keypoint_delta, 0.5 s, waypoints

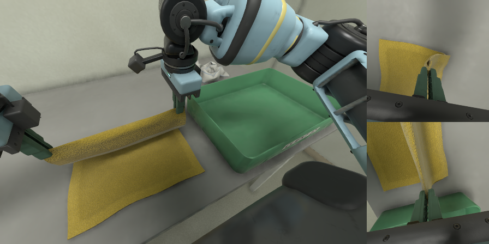R -13 243 292, -5 99 9, -44 -10 89, 4. L -288 243 154, -4 100 9, -44 -10 89, 4. Base. Head -26 46. Camera 380, 0 72 70, 100 0 0

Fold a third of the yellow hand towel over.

R527545444498500504502501496 L528546444501500497497499505 B500500500
